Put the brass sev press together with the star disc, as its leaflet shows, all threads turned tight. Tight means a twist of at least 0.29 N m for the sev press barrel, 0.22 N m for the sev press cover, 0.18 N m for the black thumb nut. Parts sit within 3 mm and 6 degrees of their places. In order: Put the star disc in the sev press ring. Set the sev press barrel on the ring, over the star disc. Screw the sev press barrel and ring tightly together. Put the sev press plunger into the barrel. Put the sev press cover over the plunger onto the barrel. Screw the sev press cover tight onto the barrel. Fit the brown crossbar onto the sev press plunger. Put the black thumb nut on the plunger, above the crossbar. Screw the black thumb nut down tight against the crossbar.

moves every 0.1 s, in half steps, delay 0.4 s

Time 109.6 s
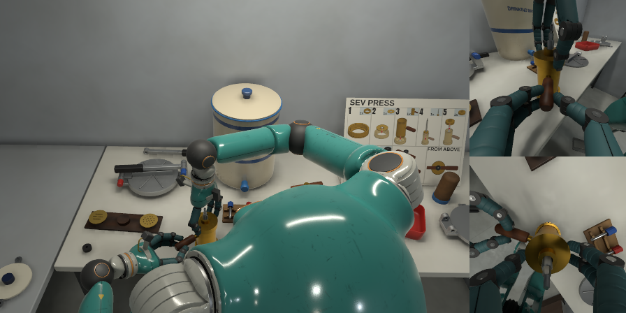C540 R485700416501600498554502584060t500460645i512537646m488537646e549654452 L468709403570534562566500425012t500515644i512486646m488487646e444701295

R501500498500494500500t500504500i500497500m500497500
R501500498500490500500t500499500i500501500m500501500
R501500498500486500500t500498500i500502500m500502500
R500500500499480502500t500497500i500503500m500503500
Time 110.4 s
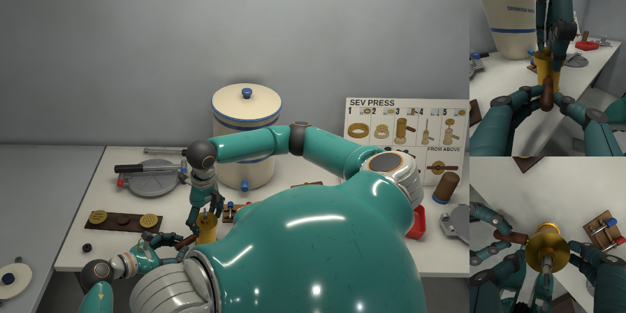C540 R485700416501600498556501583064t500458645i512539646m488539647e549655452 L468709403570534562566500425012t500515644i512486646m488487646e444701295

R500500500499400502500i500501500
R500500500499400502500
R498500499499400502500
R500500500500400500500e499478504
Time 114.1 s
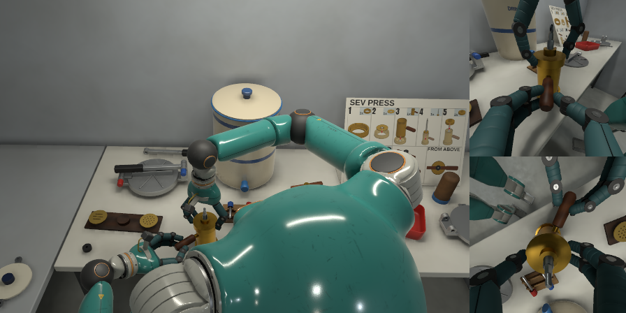C540 R485700416500600498413501549059t500462645i512538646m488538646e550647454 L468709403570534562566500425012t500515644i512486646m488487646e444701295

R502500501500540500500
R502500501498530499500
R502500501498518499500
hold
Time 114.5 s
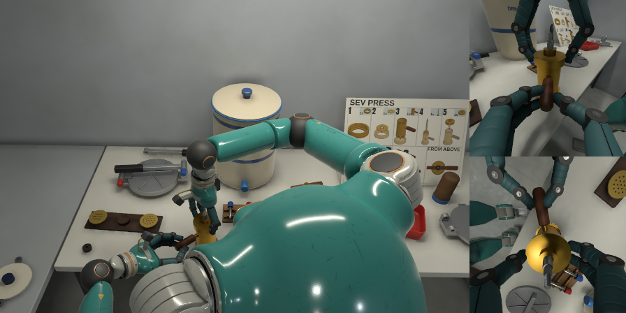C540 R485700416500600498451502587059t500462645i512538646m488538646e549649454 L468709403570534562566500425012t500515644i512486646m488487646e444701295

Lt500489496
hold
R502500501498502499500
R500500503498510499500
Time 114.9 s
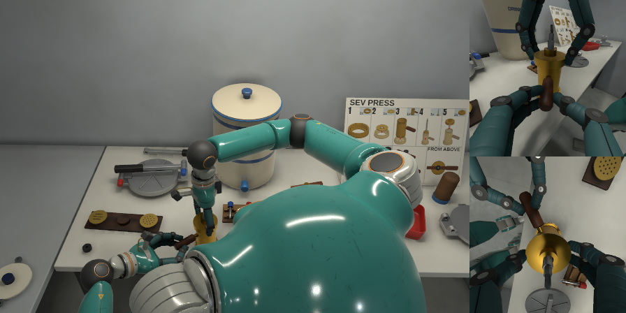C540 R485700416500600498471502596059t500462645i512538646m488538646e549650453 L467709403570534562566500425012t500515644i512486646m488486646e444701295

R500500503498518499500
R502500501498514499500
hold
hold
Rt500527493i500479496m500479496 L500500497t500492497i500508497m500509496
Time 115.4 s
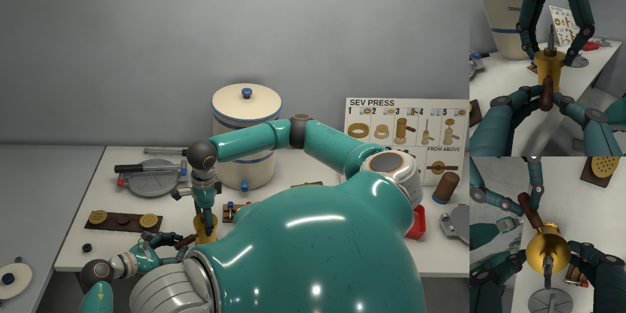C540 R485700416500600498476502597059t500462645i512538646m488538646e549650453 L467709403570534562566500425012t500515644i512486646m488486646e444701295

R500498503t500509498i500493499m500493499 L498500496t500497499i500503499m500503499
Rt500499500i500501500m500501500 Lt500501500i500499500m500499500
R502498501t500498500i500502500m500502500 L498498496t500502500i500498500m500498500
R502492501t500498500i500504500m500503500 L495496493t500504500i500497500m500498500
R500486500t500498500i500504500m500504500 L489496491t500504500i500496500m500497500
R498472499t500492500i500508500m500508500 L480492483t500512500i500489500m500488499
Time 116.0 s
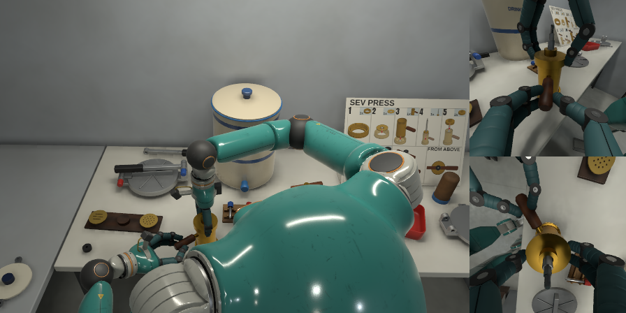C540 R485700416500600498479502598060t500461645i512538646m488538647e549650453 L467709403570534562566500425013t500515645i512485646m488485646e444701295

R500458500t500492500m500507500e496460507 L470486474m500487499
R504444501499502502500t500495500e502440513 L458482469496498499500i500492500
R512438505497502503500e512448516 L448484471487496499500t500504500m500497500
R532442518496502505500 L438488483473490500500t500502501
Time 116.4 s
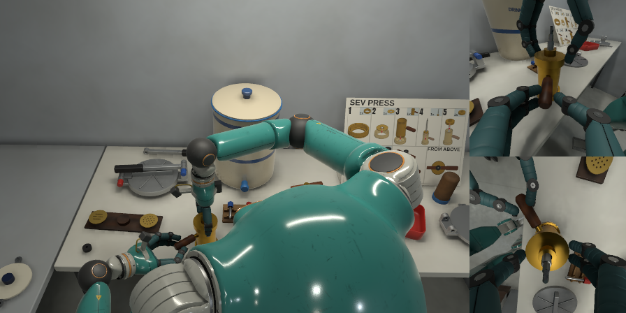C540 R485698416501600498480502598067t500457645i512541646m488541647e549649453 L466709402570534562566500425020t500519645i512482646m488481647e443700294

R556448530492504509500 L430492498462484501500m500502501
R580460543490504515500 L426496515449478504500
R599476554488504516500 L428504528439472503500
R609484560487506515500 L426508534438464504500
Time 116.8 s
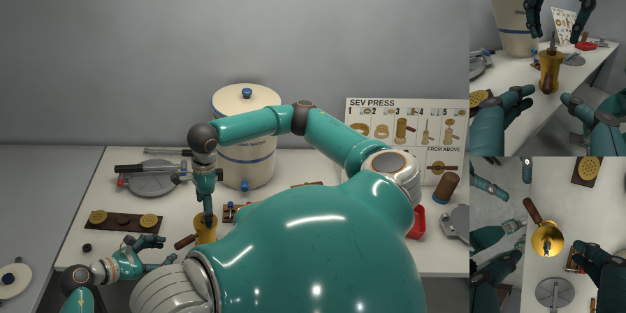C540 R487687416499600497481503598080t500450645i512547646m488547647e550639456 L457705395569537562567497426041t500529645i512472646m488469646e439696289

R611490562487506515500 L426508534438460507500
R609498563490504515500 L426508534441456510500
R608502567491502513500e660496453 L423506534443452511500
R606510570491502511500 L426508534447450515500e469462582
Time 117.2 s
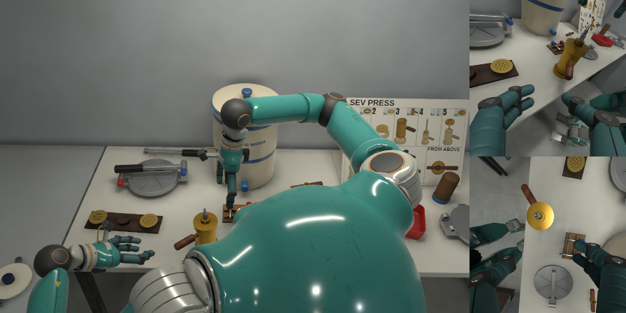C540 R503678425489599490484508598080t500450645i512547646m488547647e574638462 L441705397560559554578473444042t500530646i512472646m488471647e424685295

R603520571495502509500 L425508535450448518500
R597532574498502506500 L426510536453444520500
R589538574500502503500 L427506535458444524500
R582552576504500498500 L433508532465448525500
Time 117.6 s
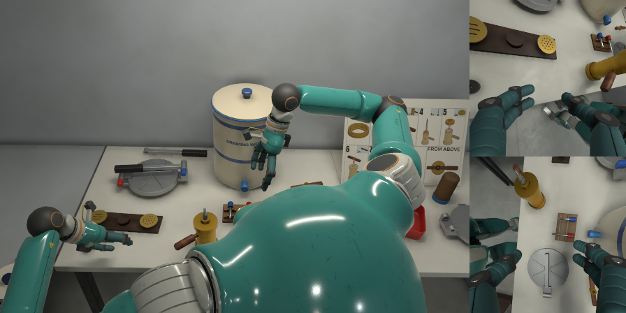C540 R526677439477596483486514598080t500450645i512547646m488547647e611638457 L424707404541583537591461487042t500530646i512472646m488471647e411674310

R575562575509498492500 L441506528471454525500
R562572572516496485500 L456506520479466519500
R550578570520492477500 L473504513487478512500
R538574562519488475500 L488502505493490508500
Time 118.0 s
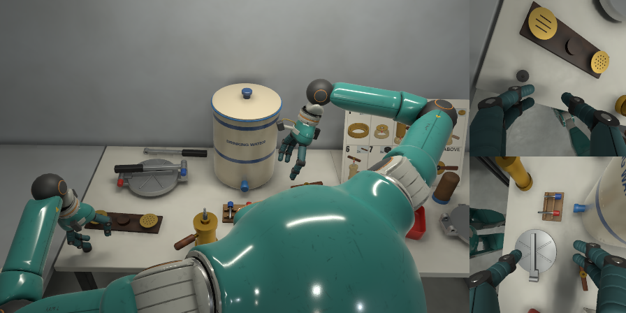C540 R547683456472594480487516598080t500450645i512548646m488547647e634632444 L407710411517597516590478537042t500530646i512472646m488471647e407666329

R531566553518486473500
R521548537515488476500
R512530523510490482500
R505514512 L500500500
